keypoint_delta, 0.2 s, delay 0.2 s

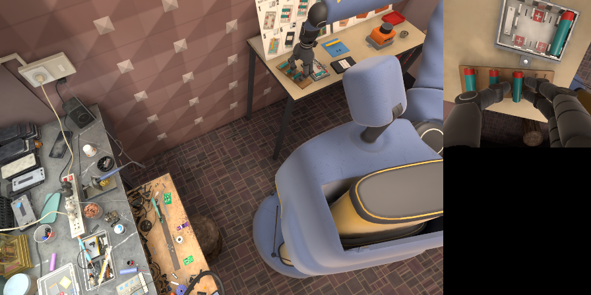R 330 1018 953, -1 100 0, 60 1 -80, 26, tips 0 -25 177, 15 24 178, -15 23 178. Base. Camera 1849, -5 88 47, 100 6 0

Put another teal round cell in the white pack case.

R500500500506501491491501511t500507500i500492500m500492500 B500500500
